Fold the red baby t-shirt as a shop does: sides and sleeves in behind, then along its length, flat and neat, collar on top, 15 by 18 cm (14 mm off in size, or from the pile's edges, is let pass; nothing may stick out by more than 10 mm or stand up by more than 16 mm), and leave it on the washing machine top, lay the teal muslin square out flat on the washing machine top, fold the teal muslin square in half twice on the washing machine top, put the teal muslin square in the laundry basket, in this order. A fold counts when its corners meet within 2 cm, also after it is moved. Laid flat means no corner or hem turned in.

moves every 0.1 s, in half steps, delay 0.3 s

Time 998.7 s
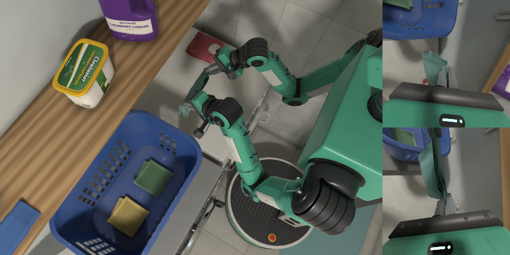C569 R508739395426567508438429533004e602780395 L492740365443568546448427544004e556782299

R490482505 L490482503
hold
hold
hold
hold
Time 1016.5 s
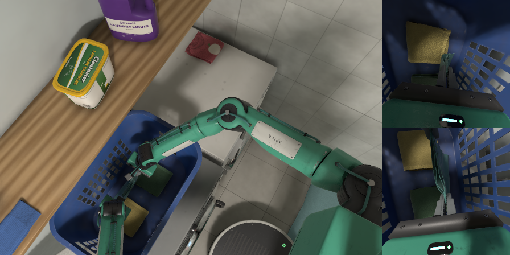C569 R439822315464592486415474546004e534718340 L423823284483596520417475549004e451717198

R525516484497500494500e502516494 L523514484497500494500
R523516486497500494500 L523516486497500494500
R523518488497500494500 L523518488497500494500
R519514490496500496500 L521516490496500496500
R519514490496500496500 L519514490496500496500
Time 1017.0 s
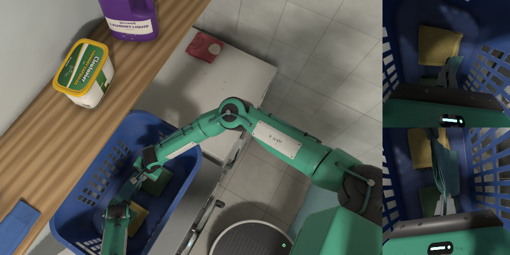C569 R445827311468593483414479547004e535719341 L428827281488598518416480550004e452719196

R517514489498500496500 L517514489496500496500
R517514491498500496500 L515514489498500496500
R515512491498500496500 L515514491498500496500
R513510493498500496500 L513510493
R508506495 L508504495
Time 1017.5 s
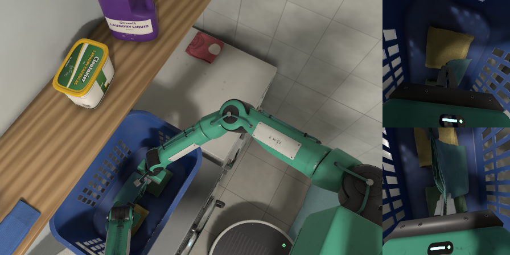C569 R449832309472594480413484547004e537723340 L433832278492598515415485550004e453722196

L504500496
hold
hold
hold
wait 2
R504496498 L504496498
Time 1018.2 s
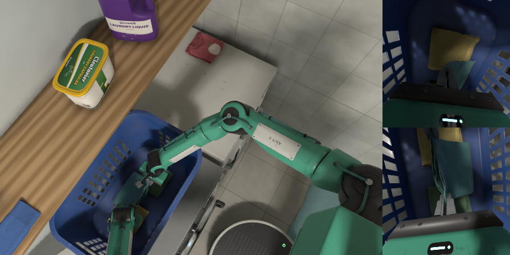C569 R450833308474594480413486547004e537724340 L434834278493599515415486550004e453723196

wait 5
R504500496 L504500496498500498500
R506504495498500498500 L506504497
R510506495496500496500 L506508495496500496500
R510508495 L506510495
R510508495498500496500 L506510495498500496500
R511510493496500496500 L508512495498500496500
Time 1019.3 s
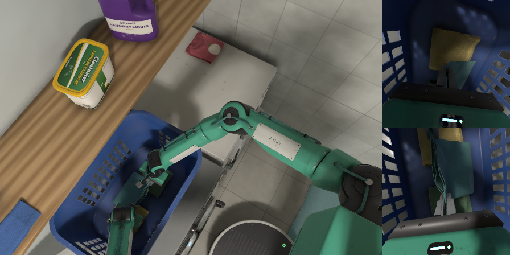C569 R451834307475595479413488548004e537725340 L435835277494599514415488551004e453724196

R511510493496502496500 L509512493496500496500
R513512493496500496500 L506512495496500496500
R511512493498500496500 L506512495496500496500
R510512495498500496500 L508514495
R510510495498500496500 L508512495496500498500
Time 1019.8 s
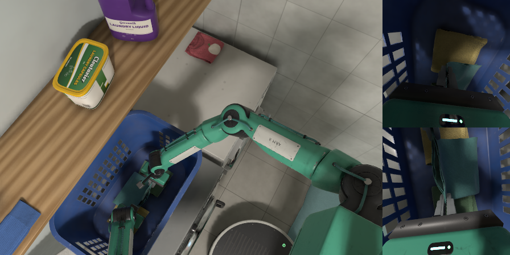C569 R453837306478595477413491548004e538728339 L436838277498599512414492551004e455727197

R510510495498500496500 L508510495496500496500
R508508495498500496500 L506508495
R506506497 L504508494
R504502496498500498500
R504498498
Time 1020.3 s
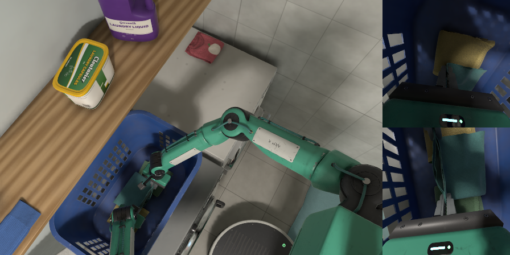C569 R455841305481595475412495548004e538731337 L437842276501600509414496551004e457730198

hold
L502498498498500498500
hold
L502498498500500500500
hold
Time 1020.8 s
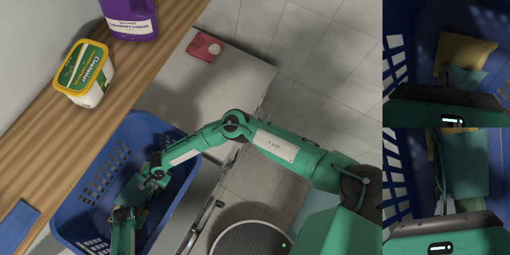C569 R455841305482595474412497548004e538732336 L438843276502600509414497551004e457731198

hold
hold
hold
R506498499502500500510e494496496 L506496495500500500510e500496506
R510498497502500500527 L511496493500500500527
R513494493 L513494493
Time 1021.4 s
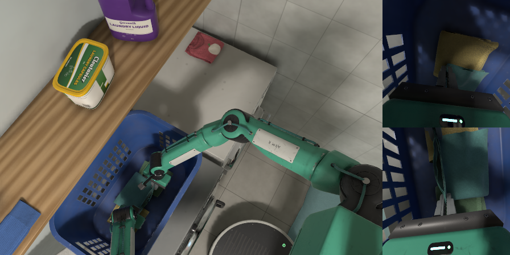C569 R455841305482595474412497548004e538732336 L438843276502600509414497551004e457731198

R513492491 L515492493500500500503
R509488493 L508488495
R506484495 L506484497
R504480498 L504480498
R502478498500500500503 L504478498
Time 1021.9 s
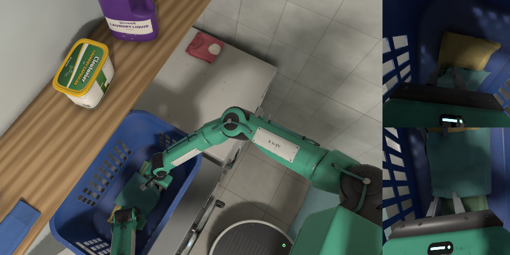C569 R458841304482595475412496548031e538729338 L440842274502600509414497551033e456728197

R500478498 L502478498
R502478498502500502500 L502478498502500502500
R502478498 L500478500
R500478500 L500480500502500502500
R498480500500500502500 L500480502
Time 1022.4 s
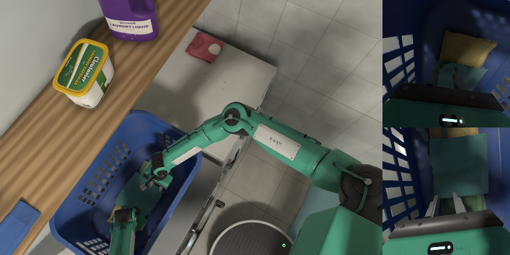C569 R458836304482595475412496548034e538725341 L440837274501600509414496551033e454725195

R498482500502500502500 L500482502
R498482500502500502500 L498482502502500502500
R498484502e496490500 L498484500
R498484502 L498486500
R498488500500500502500 L500488500500500502500
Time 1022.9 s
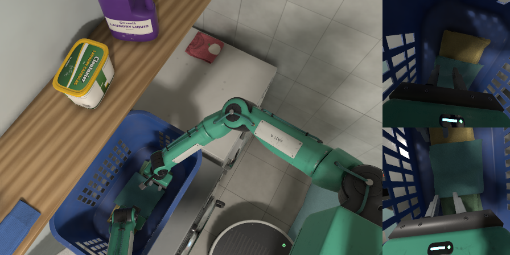C569 R457831304480595476413494548034e539722343 L439832275500599511414494551033e452722194

R500492500 L500492500
hold
hold
hold
R498504498502500498500 L500498496
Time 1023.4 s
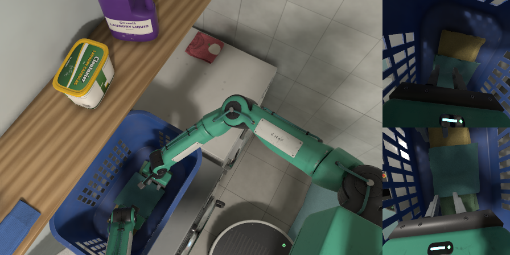C569 R456829305479595476413493548034e538720344 L438830275498599511414493551033e451721193

R492512497502500496503 L496498496
R488518497500500494500 L492498495
R488520497500500494500 L490498495e503500506
R488522497500500494500 L493498493
R488524497500500494500 L494496496
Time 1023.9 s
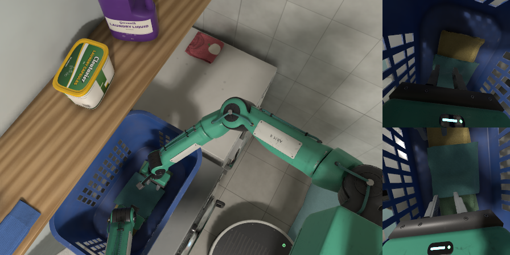C569 R454832304482596477412495548037e536723340 L437830275498599511414493551033e451721193

R490526497500500494500 L496498496
R492522497502500496503 L496498498
R496520498 L498498498
R498516500 L500498498
R500508498500500500500
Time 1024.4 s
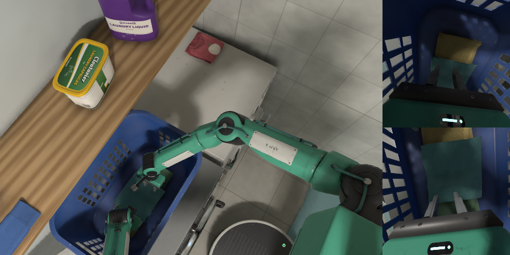C569 R451839304487597478412500548040e533730332 L435830274498599511414493551033e451720193

hold
hold
hold
hold
hold
R502498500
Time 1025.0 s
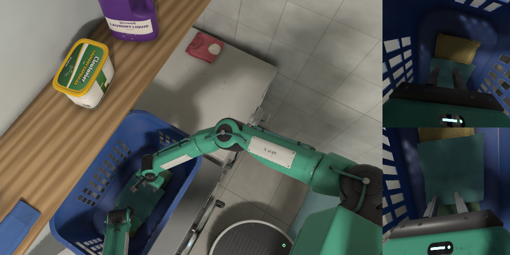C569 R450841304487597478412500548040e532732329 L435830274498599511414493551033e451720193

R502502500
R504504500
R504504500
R502504500
R502504498
R504504498
R504502498
